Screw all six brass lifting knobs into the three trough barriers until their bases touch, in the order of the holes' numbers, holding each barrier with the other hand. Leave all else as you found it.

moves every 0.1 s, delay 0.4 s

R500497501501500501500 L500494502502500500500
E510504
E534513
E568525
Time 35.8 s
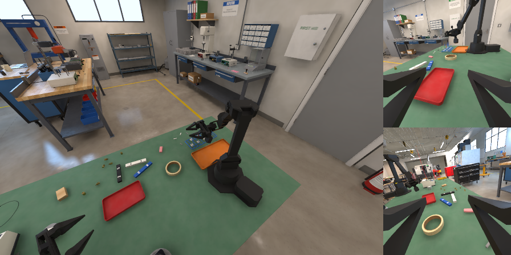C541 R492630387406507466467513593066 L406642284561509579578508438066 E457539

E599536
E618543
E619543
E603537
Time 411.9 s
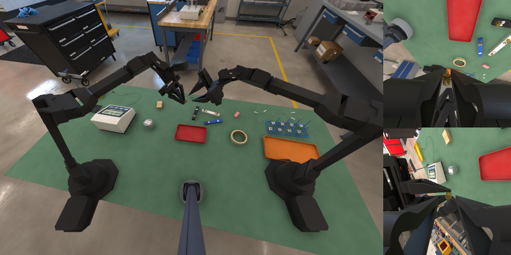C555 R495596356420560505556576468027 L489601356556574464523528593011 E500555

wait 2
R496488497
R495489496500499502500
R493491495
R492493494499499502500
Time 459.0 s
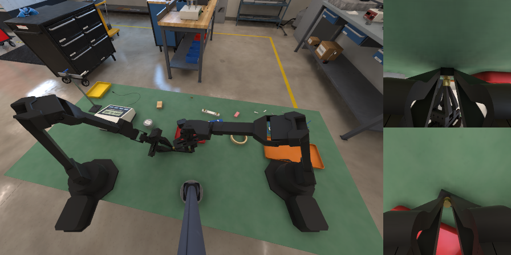C555 R495659326503600502404503471011 L472660329584553488512505599019 E500555

R497490502502577504500
R497490502502577504500
R497490502502573504510
R497490502502552503500
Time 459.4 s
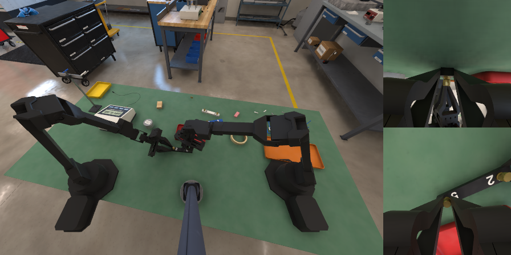C555 R495659326503600502418501557011 L472660329584553488512505599019 E500555

R497490502501529503500
hold
R497490502501499503500
R497490502501477502500
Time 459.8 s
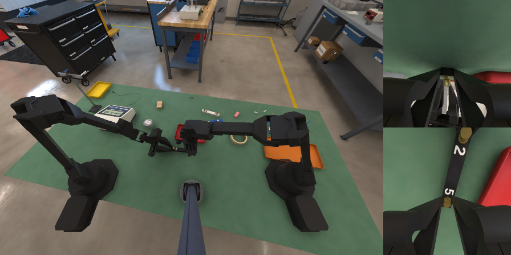C555 R495659326503600502490498599019 L472660329584553488512505599019 E500555

R497490502500452501500
R497490501500433500500
R497490501499426500500
R496490501499423501500
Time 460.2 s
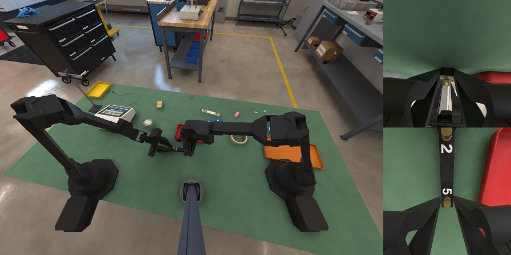C555 R495659326503600502503498600021 L472660329584553488512505599019 E500555

R496490501499423501500
R495490501499423501500
R495490502499423501500
R496490502499423501500
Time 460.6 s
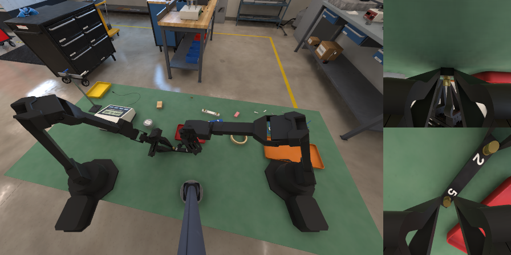C555 R495659326503600502435500576021 L472660329584553488512505599019 E500555

R495490502499423501500
R495490502499424501500
R495490502500424501500
R495490502500424501500
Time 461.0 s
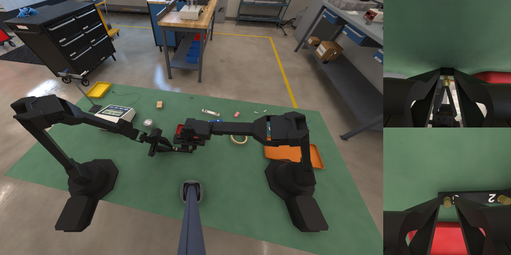C555 R495659326503600502400503496021 L472660329584553488512505599019 E500555

R495490502500423501500
R495490501499423500500
R495490501499422500500
R495489501499423501500
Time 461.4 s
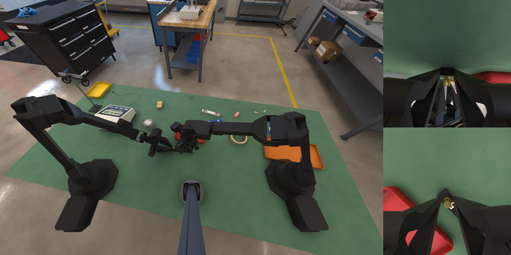C555 R495659326503600502441503420021 L472660329584553488512505599019 E500555

R494490501499423501500
R495490501499423501500
R495490501499423501500
R495490501499423501500
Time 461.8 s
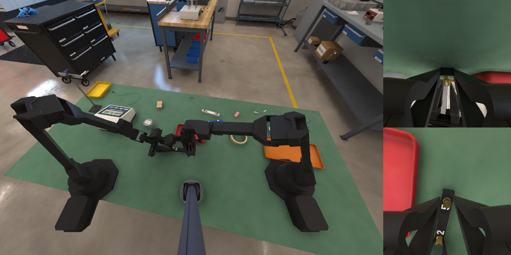C555 R496659326504600502526501403021 L472660329584553488512505599019 E500555

R495490501499423501500
R495490501500423501500
R495490501499423501500
R495490501499423501500
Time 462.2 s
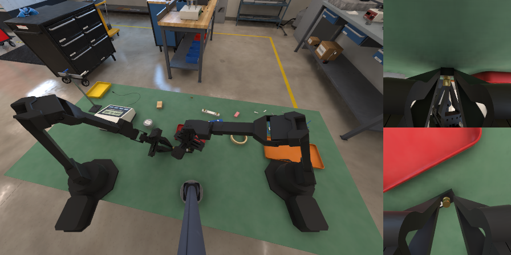C555 R495659326504600502592498460021 L472660329584553488512505599019 E500555

R496490500499427501500
R496490500500448502500
R496490500500472502500
hold
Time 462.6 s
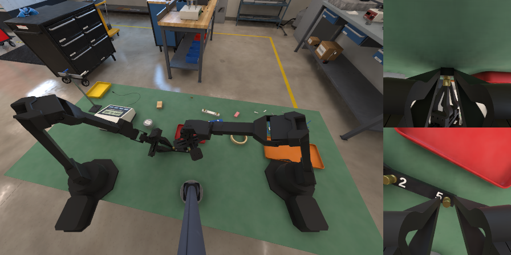C555 R495659326503600502588496547021 L472660329584553488512505599019 E500555

R497490500
R496490500501499503479
R496490500501499503500
hold
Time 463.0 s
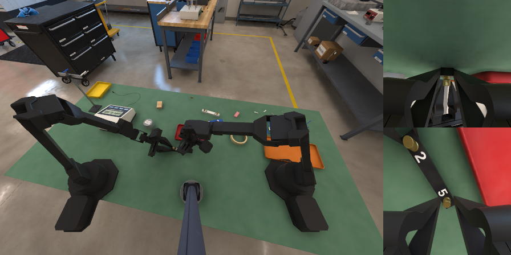C555 R495659326503600502551497586021 L472660329584553488512505599019 E500555

hold
R497490501501503502500
R497490500501524503500
R497490500502549504500
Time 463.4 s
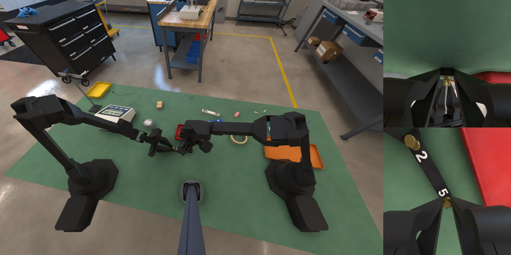C555 R495659326503600502550497587011 L472660329584553488511505599019 E500555

R497490500502567504500
R497490500502574504500
R497490500502575504500
R497490500502576504500
R497490500502577504500
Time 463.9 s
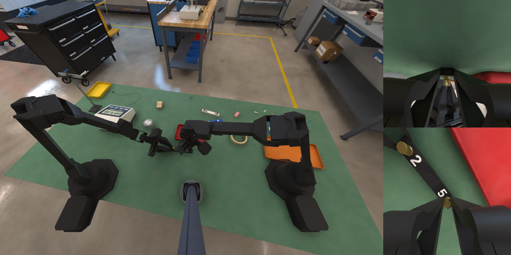C555 R495659326503600502568496573011 L472660329584553488511505599019 E500555

R497491501502577504500
R497491501502576504500
R497491501502577504500
R497490501502577504500
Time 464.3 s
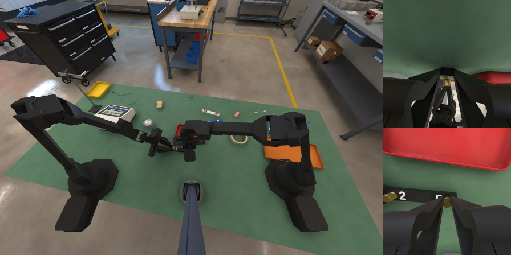C555 R495659326503600502600497495011 L472660329584553488511505599019 E500555

R496490501502577504500
R496490501502577504500
R496490501502577504500
R496490501502577504500
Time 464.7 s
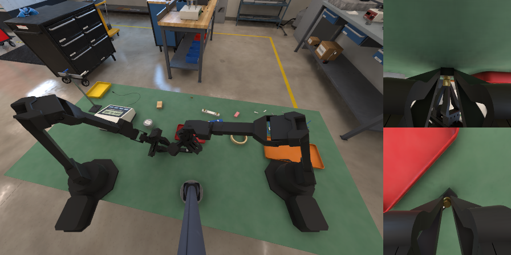C555 R495659326503600502559500419011 L472660329584553488511505599019 E500555

R496490502502578504500
R496491502502577504500
R496491502502577504500
R496491502502577504500
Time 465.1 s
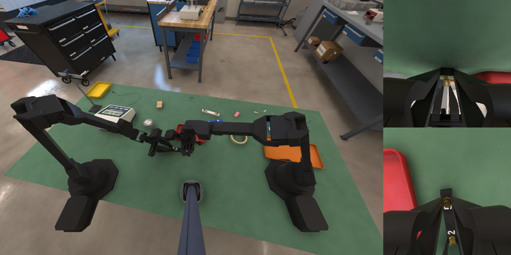C555 R495659326503600502474503404011 L472660329584553488511505599019 E500555

R496491502502577504500
R496490502502577504500
R496490502502577504500
R496490502502578504500
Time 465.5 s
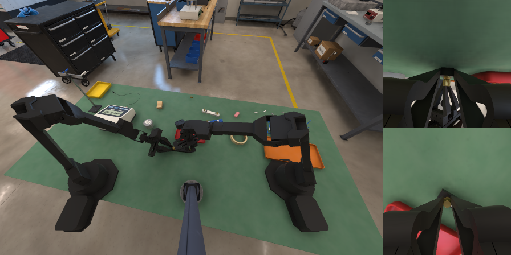C555 R495659326503600502408503460011 L472660329584553488511505599019 E500555

R496490502502577504500
R497490502502577504500
R497490502502573504510
R497490502502553504500
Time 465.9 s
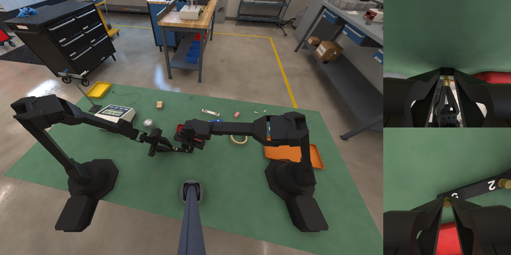C555 R495659326503600502412502547011 L472660329584553488511505599019 E500555

R497490502502529503500
hold
R497490501501499502500
R497490501500476502500
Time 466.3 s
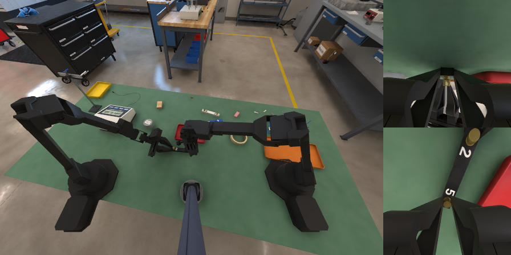C555 R495659326503600502480499598015 L472660329584553488512505599019 E500555

R497491501500451501500
R497490501499433501500
R497490501499426500500
R497490501499424500500
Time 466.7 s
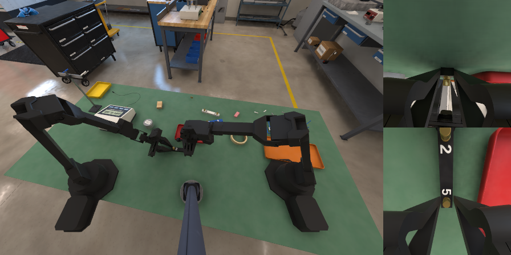C555 R495659326503600502505498600021 L472660329584553488512505599019 E500555

R497490501499423500500
R496490502499423501500
R496490502499423501500
R496490502499423501500
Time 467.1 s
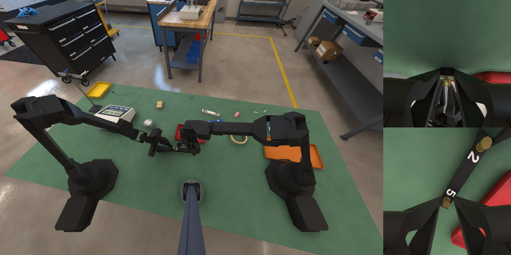C555 R495659326503600502443500582021 L472660329584553488512505599019 E500555

R496490502499423501500
R496490502499424501500
R496490502499424501500
R496490502499424501500
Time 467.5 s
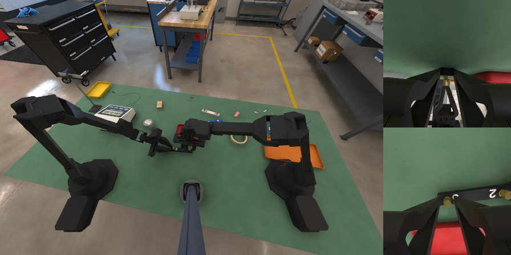C555 R495659326503600502400503507021 L472660329584553488512505599019 E500555

R496490502500423501500
R496490502500423501500
R496490502500423501500
R496490501499423500500
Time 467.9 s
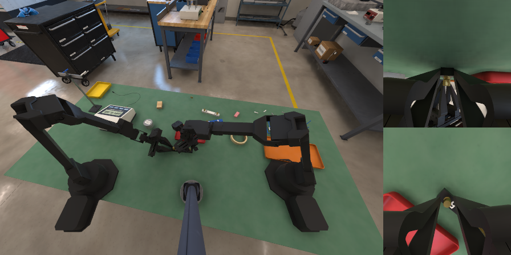C555 R495659326503600502432503427021 L472660329584553488512505599019 E500555

R497490500499423500500
R497490501499423500500
R495490501499423501500
R495490501499423501500
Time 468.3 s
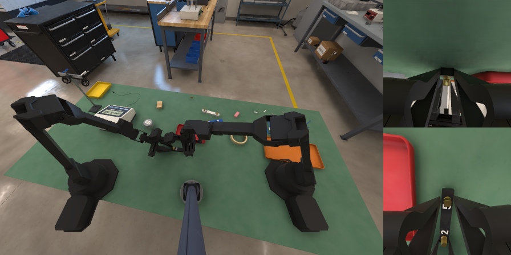C555 R495659326503600502515502401021 L472660329584553488512505599019 E500555

R495490501500423501500
R495490501500423501500
R496490501499423501500
R496490500499423501500
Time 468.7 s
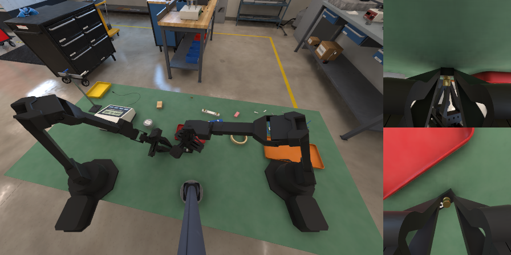C555 R495659326503600502587498450021 L472660329584553488512505599019 E500555

R497490500499427501500
R497490501500448501500
R497490501500472502500
R497490501
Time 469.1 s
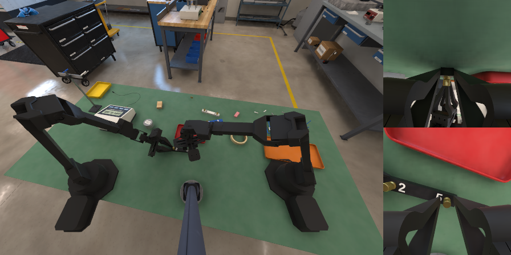C555 R495659326503600502593496536021 L472660329584553488512505599019 E500555

hold
R497490501501499502479
hold
hold
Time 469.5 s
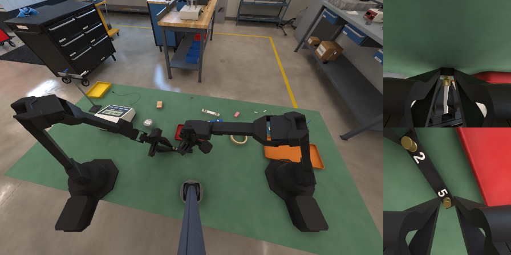C555 R495659326503600502551497586021 L472660329584553488512505599019 E500555

hold
R497490501501504502500
R497490501501524503500
R497490501502549503500
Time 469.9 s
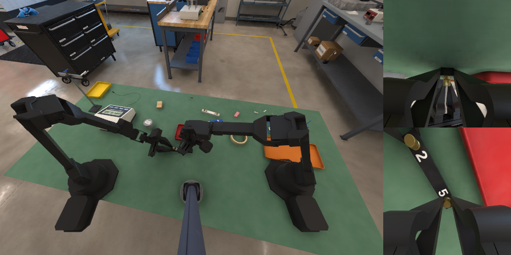C555 R495659326503600502549497587011 L472660329584553488511505599019 E500555

R497490501502567504500
R497490501502574504500
R497490501502576504500
R497490501502576504500
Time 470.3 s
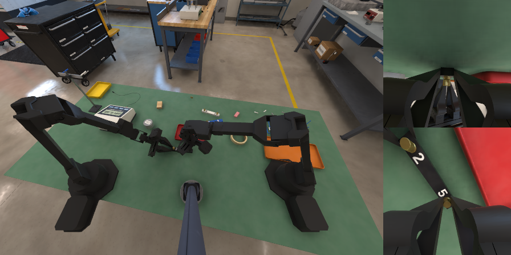C555 R495659326503600502561497579011 L472660329584553488511505599019 E500555

R497490501502576504500
R497490501502577504500
R497490501502577504500
R497490501502578504500
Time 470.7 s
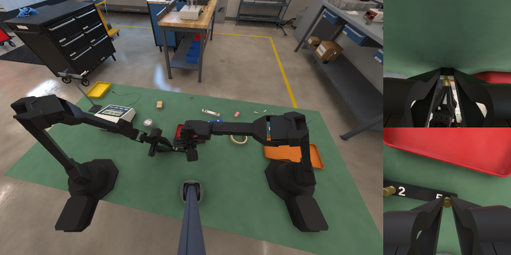C555 R495659326503600502600497506011 L472660329584553488511505599019 E500555

R497490501502578504500
R497490501502577504500
R497490501502577504500
R496490501502577504500
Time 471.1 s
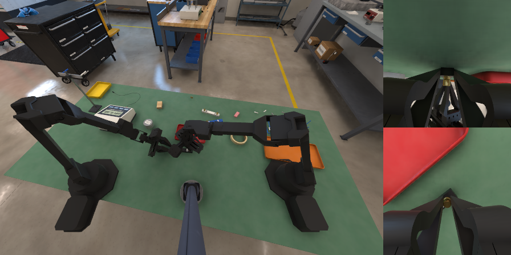C555 R495659326503600502568500426011 L472660329584553488511505599019 E500555

R496491501502577504500
R496491501502577504500
R496491502502577504500
R496491502502577504500
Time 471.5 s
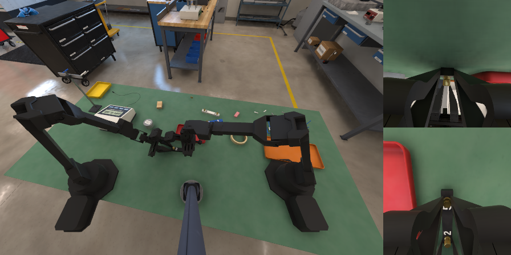C555 R495659326503600502484502401011 L472660329584553488511505599019 E500555

R497491502502577504500
R497491502502577504500
R497491502502577504500
R497490502502577504500
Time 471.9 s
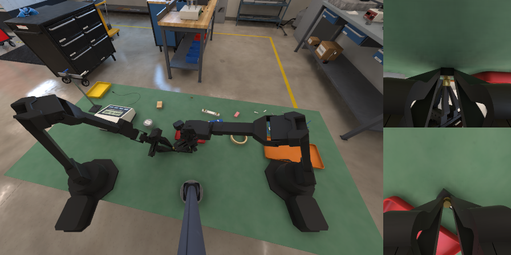C555 R495659326503600502413503450011 L472660329584553488511505599019 E500555

R497490502502577504500
R497490502502578504500
R497490502502578504500
R497490502502573504510
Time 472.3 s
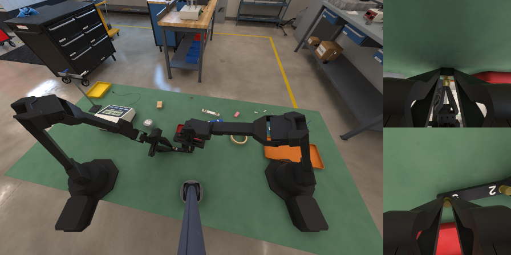C555 R495659326503600502407502537011 L472660329584553488511505599019 E500555

R497490502502552503500
hold
hold
R497490501501499503500
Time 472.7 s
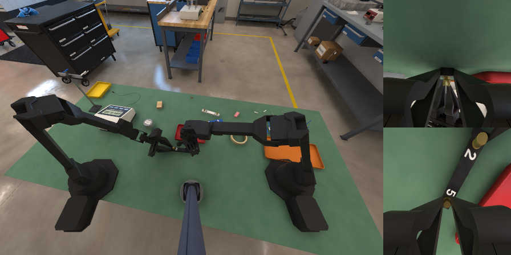C555 R495659326503600502471499596011 L472660329584553488511505599019 E500555

R496490501500477502500
R496490501500452502500
R497490501499433501500
R497490501499426501500
